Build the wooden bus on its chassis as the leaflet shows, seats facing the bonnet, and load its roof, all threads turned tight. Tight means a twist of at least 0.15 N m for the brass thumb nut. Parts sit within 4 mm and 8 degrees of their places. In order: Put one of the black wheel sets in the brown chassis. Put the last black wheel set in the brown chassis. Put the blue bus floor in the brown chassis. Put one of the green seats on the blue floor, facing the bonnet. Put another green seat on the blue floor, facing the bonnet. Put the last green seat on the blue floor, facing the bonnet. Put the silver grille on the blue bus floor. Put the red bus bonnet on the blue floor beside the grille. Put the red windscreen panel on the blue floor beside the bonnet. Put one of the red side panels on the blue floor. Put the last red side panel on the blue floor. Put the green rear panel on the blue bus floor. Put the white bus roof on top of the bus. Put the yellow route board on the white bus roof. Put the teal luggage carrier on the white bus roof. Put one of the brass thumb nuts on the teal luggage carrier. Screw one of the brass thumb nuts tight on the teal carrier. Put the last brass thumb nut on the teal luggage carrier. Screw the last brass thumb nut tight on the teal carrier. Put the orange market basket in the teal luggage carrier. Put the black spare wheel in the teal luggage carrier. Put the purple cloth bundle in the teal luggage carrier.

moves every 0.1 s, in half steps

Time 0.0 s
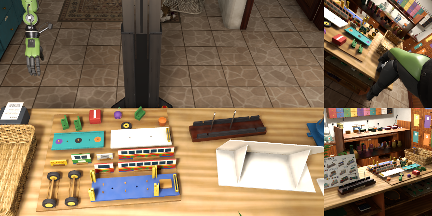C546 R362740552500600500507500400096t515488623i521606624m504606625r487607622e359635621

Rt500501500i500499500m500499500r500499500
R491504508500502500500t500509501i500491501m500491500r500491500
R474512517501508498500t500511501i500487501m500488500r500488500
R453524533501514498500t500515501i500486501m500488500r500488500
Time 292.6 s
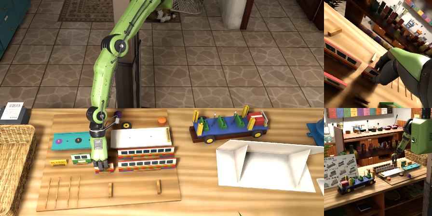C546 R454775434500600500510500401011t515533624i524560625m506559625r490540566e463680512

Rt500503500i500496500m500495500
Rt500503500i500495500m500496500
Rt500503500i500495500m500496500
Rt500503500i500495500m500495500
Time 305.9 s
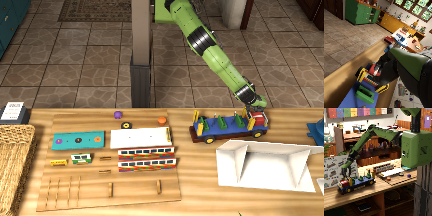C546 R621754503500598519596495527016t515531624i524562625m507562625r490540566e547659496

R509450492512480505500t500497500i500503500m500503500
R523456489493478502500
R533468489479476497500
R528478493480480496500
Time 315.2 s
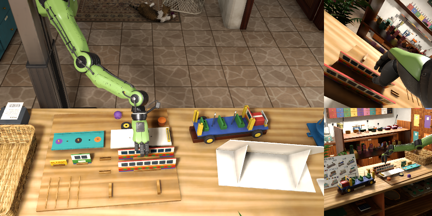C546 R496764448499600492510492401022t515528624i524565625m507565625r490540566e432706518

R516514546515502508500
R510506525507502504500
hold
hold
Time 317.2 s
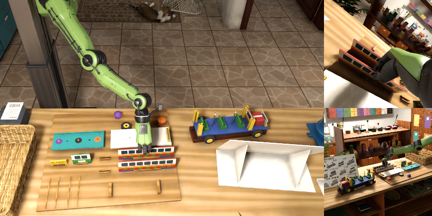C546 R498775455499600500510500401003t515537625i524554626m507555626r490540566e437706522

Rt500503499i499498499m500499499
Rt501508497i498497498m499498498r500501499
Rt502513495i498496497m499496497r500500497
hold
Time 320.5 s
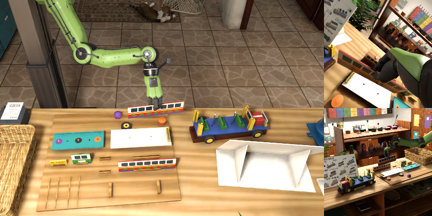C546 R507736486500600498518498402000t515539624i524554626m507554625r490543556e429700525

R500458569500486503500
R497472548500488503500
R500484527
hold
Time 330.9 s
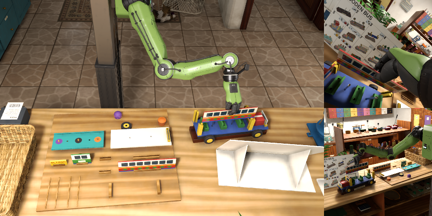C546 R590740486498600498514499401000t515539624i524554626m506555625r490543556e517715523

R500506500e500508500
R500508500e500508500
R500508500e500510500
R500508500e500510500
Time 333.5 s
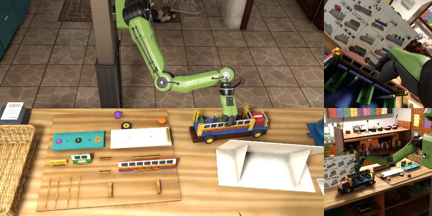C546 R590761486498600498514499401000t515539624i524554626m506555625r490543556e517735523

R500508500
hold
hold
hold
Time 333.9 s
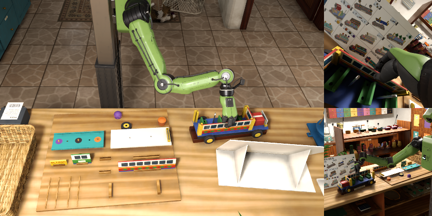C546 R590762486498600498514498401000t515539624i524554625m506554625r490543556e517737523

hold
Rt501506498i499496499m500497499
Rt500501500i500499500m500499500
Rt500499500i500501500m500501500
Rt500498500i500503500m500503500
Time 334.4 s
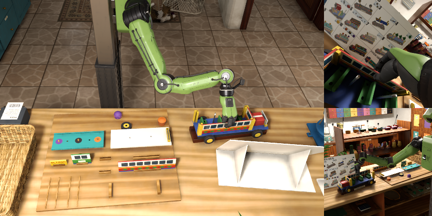C546 R590762486498600498514498401002t515537625i524554626m506555626r490543556e517737523

Rt500497500i500505500m500504500
Rt500494500i500507500m500507500r500499502
Rt500495500m500505500r500499505
Rr500497506
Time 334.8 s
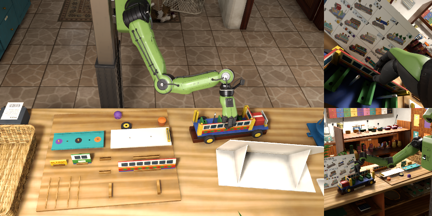C546 R590762486498600498514499401014t515532625i524561626m506562626r490542558e517737523

Rr500498506
Rr500499505
hold
Rr500500502
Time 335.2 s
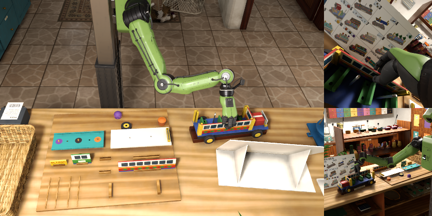C546 R590762486498600498514499401016t515531625i524562626m506562626r490540564e517737523

hold
Rr500500501
hold
R500496500
R500486500e500486500
R500468500e500468500
R500454500e500456500
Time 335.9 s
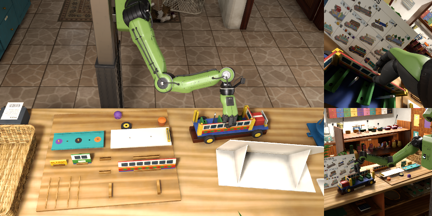C546 R590758486498600498514499401016t515531625i524562626m506562626r490540566e517734523

R499446502e501454498
R499448502e501456498
R500456500e500458500
R500458500e500458500
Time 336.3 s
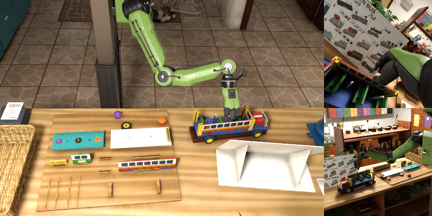C546 R590748486498600498514498401016t515531625i524562626m506562626r490540566e517724523

R500458500e500458500
R500466500e497462500
R500484500e496474502
hold
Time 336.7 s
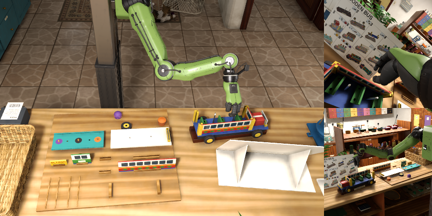C546 R590741486498600498514498401016t515531625i524562626m506562626r490540566e517716523

hold
hold
hold
R511488496497490500500t500499500i500502500m500502500
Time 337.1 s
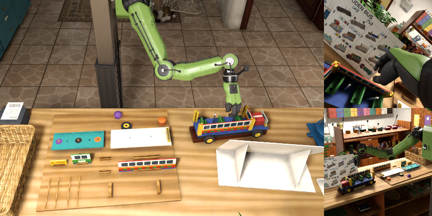C546 R590741486498600498514499401016t515531625i524562626m506562626r490540566e517716523

R519478490493478502500t500498500i500503500m500503500
R512480484488472505500
R497486482485474508500
R494492489489482506500
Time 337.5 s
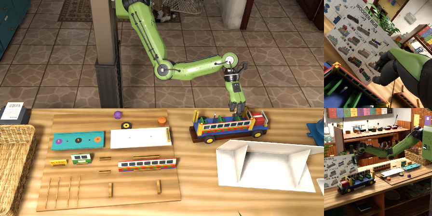C546 R592738483496599490531492405021t515529625i524565626m506565626r490540566e516715521

R497496497
hold
hold
B499500499
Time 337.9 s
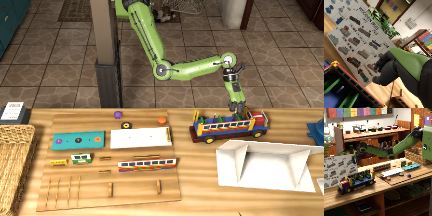C546 R592737482495599488534490407021t515529625i524565626m506565626r490540566e515715521

B492500494
B480500484
B466501473
R487494499 B453502463
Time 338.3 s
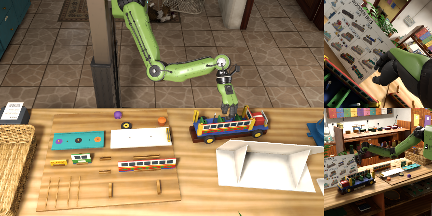C546 R579738477494599488530491405021t515529625i524565626m506565626r490540566e503715519

B444502457
B439502455
B438503453
B442502454
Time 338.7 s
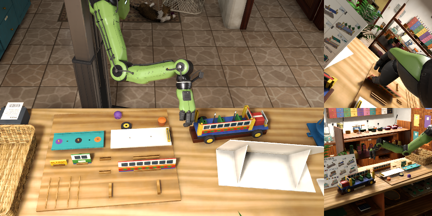C546 R532737465493599489517490402021t515529625i524565626m506565626r490540566e464715516

B449502460
R503500500 B459501468
B472501478
R507502501500500500500 B486500490
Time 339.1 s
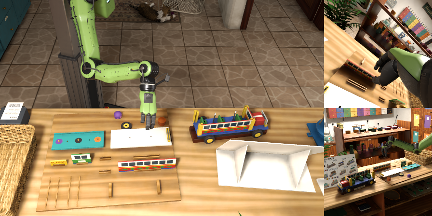C546 R498737460493599490507490401021t515529625i524565626m506565626r490540566e436715518

R510504501
hold
hold
hold
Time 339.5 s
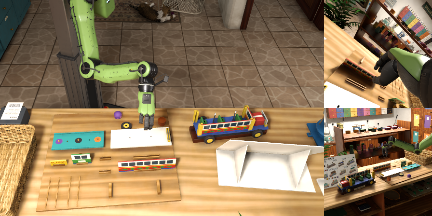C546 R498738460492599490507490401021t515529625i524565626m506565626r490540566e435715518

hold
hold
hold
R505512488
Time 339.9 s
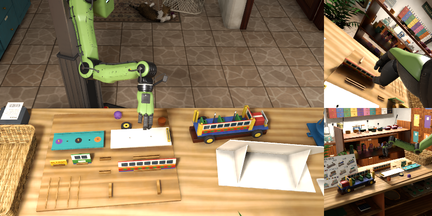C546 R498737460492599490507490401021t515529625i524565626m506565626r490540566e435715518

R507522474501500498500
R509538460
R509550450501498496500
R509558447501498496500
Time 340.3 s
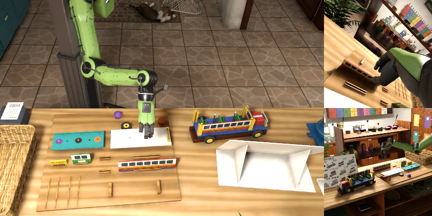C546 R499745452494599491507492401021t515529625i524565626m506565626r490540566e437715518

R505562449501498496500
R501564453501498496500
R496564459501498496500
R495554469501498496500
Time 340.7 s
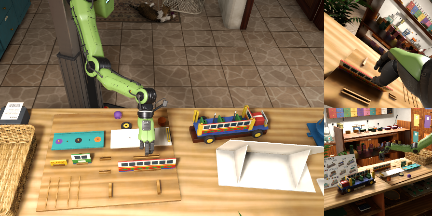C546 R500759442497600493508494401021t515529625i524565626m506565626r490540566e442713519

R496540480
R497522492
hold
hold
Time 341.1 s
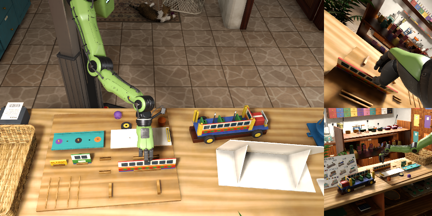C546 R499764440498600494509494401021t515529625i524565626m506565626r490540566e444712519

R500498500500500500500
hold
hold
hold
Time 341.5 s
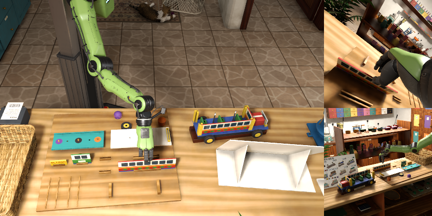C546 R500764440498600494509494401021t515529625i524565626m506565626r490540566e444712519

R500506500
R500512500e500514500
R502512501e497518500
R500506500
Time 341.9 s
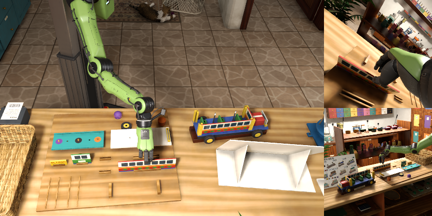C546 R500766440498600494509494401021t515529625i524565626m506565626r490540566e444714519

hold
hold
hold
hold
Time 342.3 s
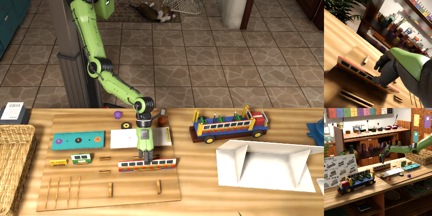C546 R499766440498600494509494401021t515529625i524565626m506565626r490540566e444714519

R499520502500498497500
R499538502
R497544503503498497500
R502534501
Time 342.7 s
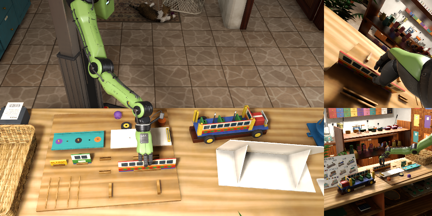C546 R499773440500600495510495401021t515529625i524565626m506565626r490540566e445715520

R502520501500498497500
hold
hold
Rt500505500i500494500m500495500
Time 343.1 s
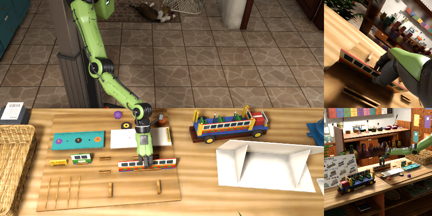C546 R499775440501600494511494401021t515529625i524565626m506565626r490540566e445715520

Rt500506500i500493500m500494500
Rt500506500i500493500m500494500
Rt500505500i500493500m500494500
Rt500505500i500493500m500494500
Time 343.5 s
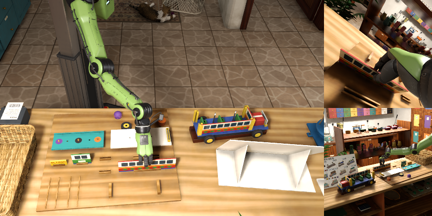C546 R499775440501600494511494401006t515536625i524556626m506557626r490540566e445715520

Rt500505500i499493499m500494499
Rt500502500i499496499
Rt501506497i499496498r500500499
Rt501511496i499495498m499497498r500500497
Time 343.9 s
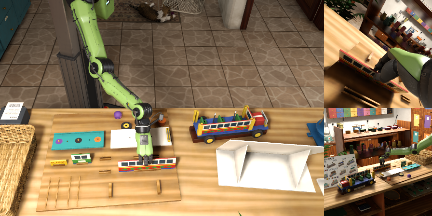C546 R499775440501600494511494401002t515537625i524553626m507554626r490540566e445715520

Rt501513495i498493497m499496497
Rr500500497
Rm500495498r500500497
R499490502e500488500
R499474502r500500497e500472500
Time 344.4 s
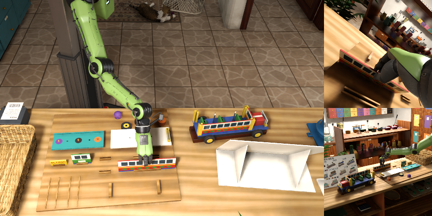C546 R499774440501600494511494401001t515538624i524554626m506554625r490540561e445714520

R500458500e503458500
R500448503r500501497e500456500
R500440503e498454499
R500442500e498454499
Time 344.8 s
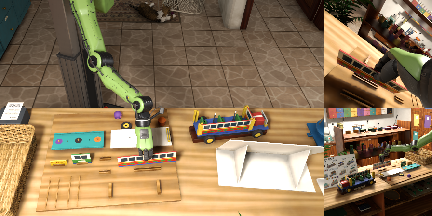C546 R499764440501600494510494401000t514538624i524553626m506554625r490541558e444705520

R498452499r500501498e501454498
R500460500e503454500
R499472502e504460501
Rr500501499e504480501
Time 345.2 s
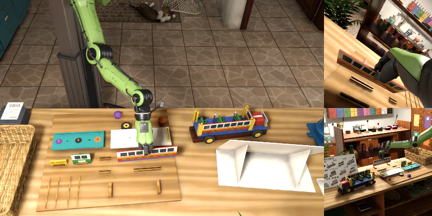C546 R499755440501600494511494401000t514538624i524553626m506554625r490542556e445695520

hold
hold
hold
hold
